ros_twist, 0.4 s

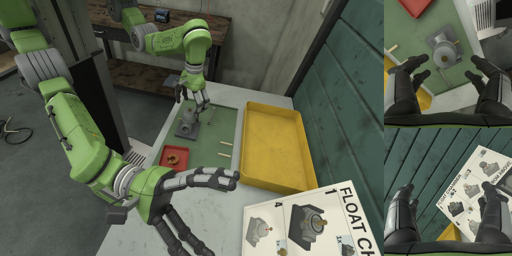R 671 -357 293, 99 -1 11, 9 -59 -80, 126, tips 18 -74 147, 18 74 147, -18 74 147, -18 -74 147. L 440 49 139, 0 0 -100, -94 35 0, 81, tips 18 52 147, 18 -45 146, -18 -45 146, -18 45 146. Base. Camera 657 -460 591, -26 64 -72, 90 43 7

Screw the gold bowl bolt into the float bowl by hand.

right_twist: {linear: {x: 0.000, y: 0.000, z: 0.000}, angular: {x: 0.00, y: 0.00, z: 0.00}}
right_gripper: {position: 0.126}
right_thumb: {thumb_x: 0.000, thumb_y: 0.000, thumb_z: 0.000}
right_index: {index_x: 0.000, index_y: 0.000, index_z: 0.000}
right_middle: {middle_x: 0.000, middle_y: 0.000, middle_z: 0.000}
right_ring: {ring_x: 0.000, ring_y: 0.000, ring_z: 0.000}
left_twist: {linear: {x: -0.014, y: 0.001, z: 0.010}, angular: {x: 0.00, y: 0.00, z: 1.74}}
left_gripper: {position: 0.050}
left_thumb: {thumb_x: 0.000, thumb_y: -0.029, thumb_z: -0.020}
left_index: {index_x: 0.000, index_y: 0.036, index_z: -0.031}
left_middle: {middle_x: 0.000, middle_y: 0.039, middle_z: -0.030}
left_ring: {ring_x: 0.000, ring_y: -0.036, ring_z: -0.031}
cmd_vel: {linear: {x: 0.000, y: 0.000}, angular: {z: 0.000}}
